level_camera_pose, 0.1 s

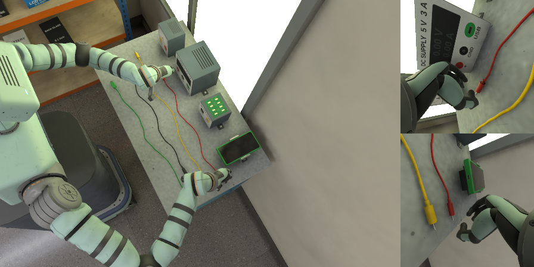R 189 1138 190, 36 89 -28, 66 -3 75, 11, tips 14 23 90, 15 56 91, 5 36 63. L -57 1138 637, -19 89 41, -88 3 -48, 13, tips 14 -21 90, 14 -58 92, 5 -37 62. Base. Camera 1971, 8 94 32, 100 -9 0
R547784298536589472566497575011t500500500i500500500m500500500 L486785409481589541412503452013t500500500i500500500m500500500 B500500500

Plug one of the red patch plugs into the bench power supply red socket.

R547790298536589472566497575010t500499500 L486788410480589541412503452014i500501500
